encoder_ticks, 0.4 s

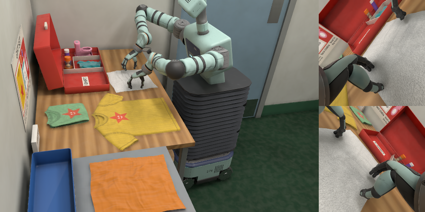R joints 99 80 -88 139 71 -80 112, 478 -183 817, 0 0 -100, 100 9 0, 47, tips 13 9 105, 18 69 106, 4 69 105. L joints 104 45 -89 121 72 -87 119, 496 7 793, 0 -1 -100, -96 27 0, 48, tips 13 -9 105, 18 -69 105, 3 -70 105. Torso joints 120. Base. Camera 985 1469 1671, -34 -77 -55, -93 36 7
3178,2958,1044,3629,2853,1133,3325,47,13,9,105,18,69,106,4,69,105,3233,2563,1036,3423,2870,1058,3406,48,13,-9,105,18,-69,105,3,-70,105,120,0,0,2048

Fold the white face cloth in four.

3176,2956,1043,3629,2850,1133,3327,48,13,9,104,17,68,106,4,69,105,3231,2565,1034,3422,2871,1060,3402,48,12,-9,105,18,-69,105,3,-70,106,120,0,0,2048
